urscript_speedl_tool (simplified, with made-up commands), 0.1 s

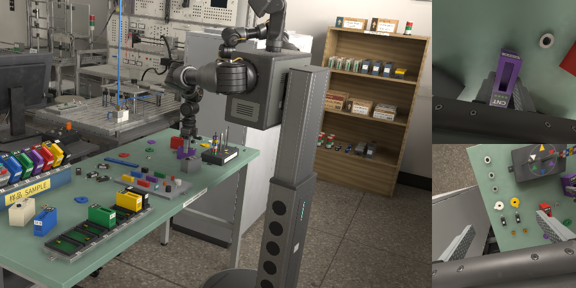R 82 448 2280, 1 100 0, -45 0 -89, 110. L -79 708 2034, 0 100 0, 22 0 98, 32. Base. Camera 761, 3 31 95, 100 -9 0

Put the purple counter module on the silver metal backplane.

right: speedl(in_tool([0.000, 0.000, 0.000, 0.00, 0.00, 0.00]), a=5)
right: rq_move(0)
left: speedl(in_tool([0.001, -0.004, -0.069, 0.00, 0.00, 0.00]), a=5)
left: rq_move(202)
set_base([0.000, 0.000, 0.00])
